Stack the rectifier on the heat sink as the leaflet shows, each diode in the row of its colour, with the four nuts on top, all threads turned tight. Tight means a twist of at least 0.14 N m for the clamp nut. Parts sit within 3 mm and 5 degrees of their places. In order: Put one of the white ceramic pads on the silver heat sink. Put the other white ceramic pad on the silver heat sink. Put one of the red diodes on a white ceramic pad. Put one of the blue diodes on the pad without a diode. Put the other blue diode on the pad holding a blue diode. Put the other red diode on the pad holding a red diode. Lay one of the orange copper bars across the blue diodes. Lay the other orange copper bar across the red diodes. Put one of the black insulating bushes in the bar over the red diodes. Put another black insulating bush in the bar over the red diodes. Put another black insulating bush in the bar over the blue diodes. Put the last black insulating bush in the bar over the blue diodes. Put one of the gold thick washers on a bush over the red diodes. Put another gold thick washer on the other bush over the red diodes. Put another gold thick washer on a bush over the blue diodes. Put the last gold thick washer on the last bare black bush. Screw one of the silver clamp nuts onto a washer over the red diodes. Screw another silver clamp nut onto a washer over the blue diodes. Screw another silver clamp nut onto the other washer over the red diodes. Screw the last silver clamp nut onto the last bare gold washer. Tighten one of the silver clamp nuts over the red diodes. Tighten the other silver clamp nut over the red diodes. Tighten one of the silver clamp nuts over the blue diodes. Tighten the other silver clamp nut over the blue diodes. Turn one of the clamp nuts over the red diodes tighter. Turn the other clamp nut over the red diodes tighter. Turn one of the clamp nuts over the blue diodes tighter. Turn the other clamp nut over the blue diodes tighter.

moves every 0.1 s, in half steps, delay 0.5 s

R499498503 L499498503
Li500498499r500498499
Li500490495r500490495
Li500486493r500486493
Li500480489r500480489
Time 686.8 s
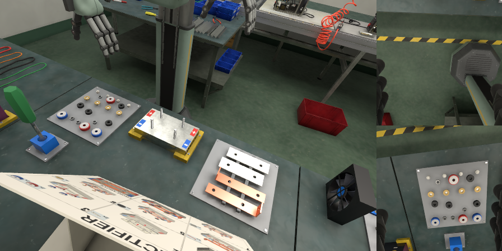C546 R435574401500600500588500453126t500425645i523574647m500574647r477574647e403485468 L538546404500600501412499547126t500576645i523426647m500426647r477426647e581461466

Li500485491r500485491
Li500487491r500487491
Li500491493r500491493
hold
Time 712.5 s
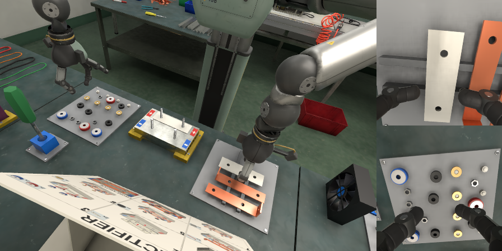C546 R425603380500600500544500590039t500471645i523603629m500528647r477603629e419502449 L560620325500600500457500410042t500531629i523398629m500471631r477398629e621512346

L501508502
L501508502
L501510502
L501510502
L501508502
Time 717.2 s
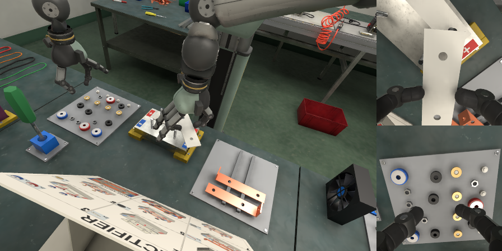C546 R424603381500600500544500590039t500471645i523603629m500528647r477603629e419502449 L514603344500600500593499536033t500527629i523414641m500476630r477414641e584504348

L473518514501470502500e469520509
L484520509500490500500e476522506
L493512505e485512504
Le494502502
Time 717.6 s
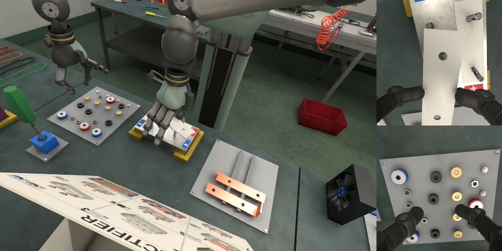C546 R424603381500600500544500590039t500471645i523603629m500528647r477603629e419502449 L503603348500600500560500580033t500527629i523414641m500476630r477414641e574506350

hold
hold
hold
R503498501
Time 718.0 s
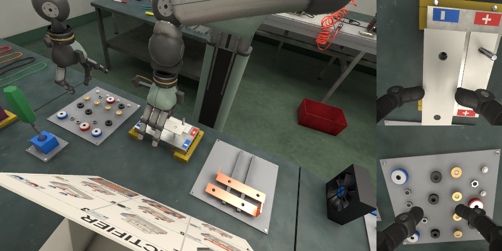C546 R424603381500600500544500590039t500471645i523603629m500528647r477603629e419502449 L497607351500600500543500590033t500527629i523414641m500476630r477414641e568510352

L504498500
hold
L504498500
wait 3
L505502502
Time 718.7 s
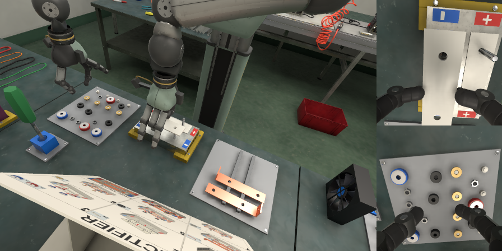C546 R424603381500600500544500590039t500471645i523603629m500528647r477603629e419502449 L497607351500600500544500590033t500527629i523414641m500476630r477414641e567510352

L506506504500498500500
L503508503
L503508501
L503510501
L503510501
L503508501
L503508501
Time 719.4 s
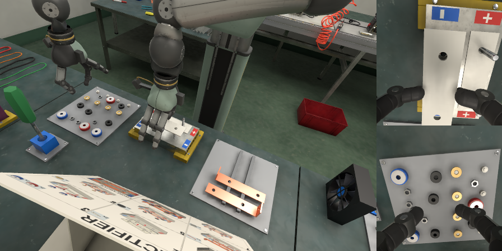C546 R424603381500600500544500590039t500471645i523603629m500528647r477603629e419502449 L498608351500600500543500590033t500527629i523414641m500476630r477414641e568511352

L503510503
L503510503t500496498i500502501m500504499r500502501
L503508501
L503508501
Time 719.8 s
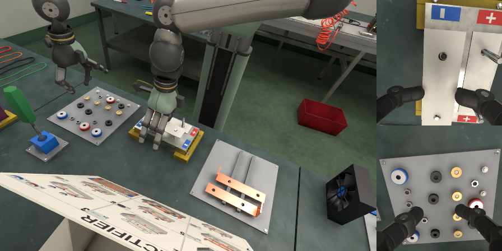C546 R424603381500600500544500590039t500471645i523603629m500528647r477603629e419502449 L498610351500600500543500590033t500527629i523414641m500476630r477414641e567512352

L503508501
L503510501
L503510501
L503510501
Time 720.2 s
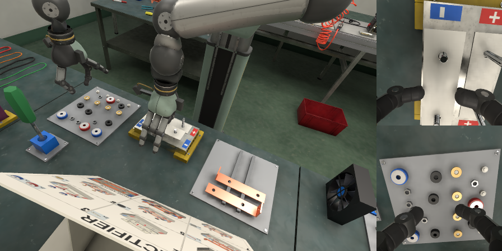C546 R424603381500600500544500590039t500471645i523603629m500528647r477603629e419502449 L498613351500600500543500590033t500527629i523415641m500476631r477415641e567514352

L503508501
L503508501
L503508501
L503508501
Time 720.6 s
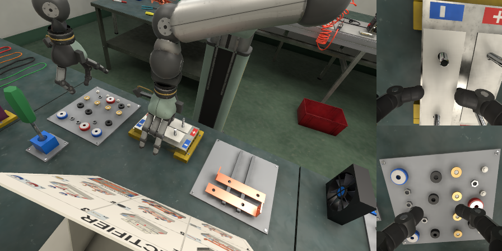C546 R424603381500600500544500590039t500471645i523603629m500528647r477603629e419502449 L498615351500600500543500590033t500526629i523416642m500475631r477416642e567516352

hold
hold
hold
Lt500499499m500503499
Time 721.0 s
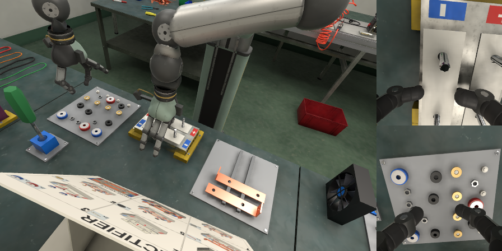C546 R424603381500600500544500590039t500471645i523603629m500528647r477603629e419502449 L498617351500600500543500590033t500526629i523416642m500475631r477416642e566517352

Lt500501500m500501500
Lm500499500
Lt500501500
Lt500502500i500496498m500497500r500496498
Lt500503500i500489493m500497499r500489493
Li500487491r500487491
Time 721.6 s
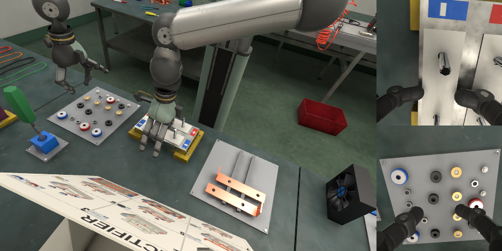C546 R424603381500600500544500590039t500471645i523603629m500528647r477603629e419502449 L498619351500600500543500590033t500526629i523416642m500475631r477416642e566518352

Li500488491r500488491
Li500491493m500499500r500491493
hold
R509502505 L503494501i500497497r500497497
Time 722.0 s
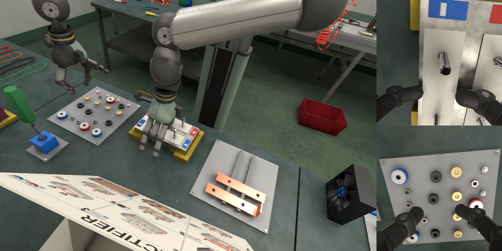C546 R424603381500600500544500590039t500471645i523603629m500528647r477603629e419502449 L498619351500600500543500590036t500528628i523414641m500474631r477414641e566518352

R517510510500502500500 L503488501
R532524519500504500500 L503474501i500499499r500499499
R551538533500506500500 L503454501
R562546539500508500500 L513442494t500496500m500503500
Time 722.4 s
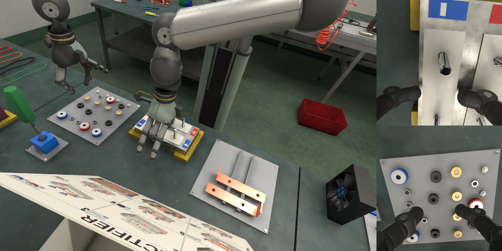C546 R424603381500600500544500590039t500471645i523603629m500528647r477603629e419502449 L498619351500600500543500590040t500530628i523400631m500472630r477400631e566518352

R566552542500508500500 L532438482t500495500m500505500e534458492
R556542535500506500500 L555454466t500498500m500502500
R541528524500506500500 L574478449t500496499i500502502m500506498r500502502
R523516514 L586496441t500501500i500499500m500501500r500499500
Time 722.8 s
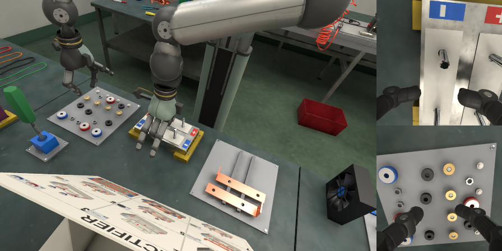C546 R428606383500600500545500589039t500471645i523603629m500528647r477603629e418503450 L498616351500600500543500590040t500530628i523398629m500472630r477398629e567516351

L588502441t500500501e574496484
L588500441t500497499i500502502m500507498r500503502e573492488
R501498502 L588498441t500499501i500501500m500500501r500501500e570496492
L587500443t500498500m500502500r500499499e563500495
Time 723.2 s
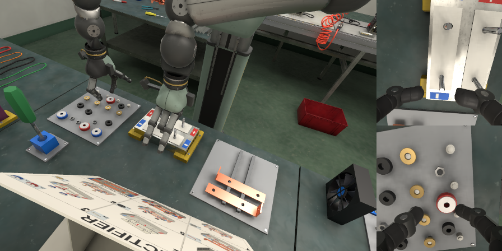C546 R440616391500600500550500587039t500471645i523603629m500528647r477603629e416509451 L504605347500600500543500590034t500527628i523398629m500475630r477398629e574509350

L590502440500502500500t500500501i500498498m500497502r500498498e562500497
L588508441i500498498m500498501
L581522446r500496496
L568542456r500496496
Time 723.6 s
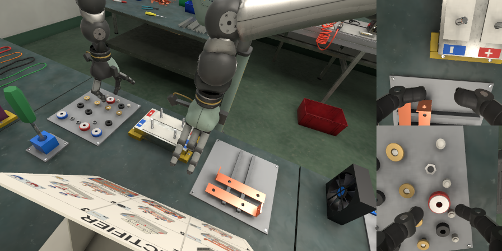C546 R443619392500600500551500586039t500471645i523603629m500528647r477603629e416510451 L525604332500600500543500590028t500525628i523399631m500480629r477401632e592507346

L548564471r500496497
L528564484i500497498
L516546491
L507522497i500496496r500496496
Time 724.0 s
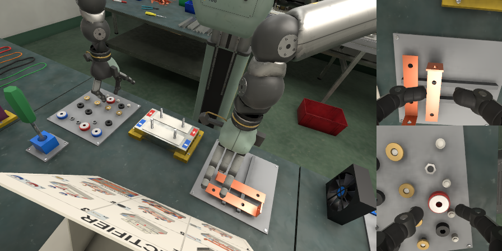C546 R443619392500600500551500586039t500471645i523603629m500528647r477603629e416510451 L541605320500600501544500590029t500525629i523401632m500478631r477403634e607507345

L504506500i500497497e491498499
Lr500496496e491496499
Lr500498498
hold
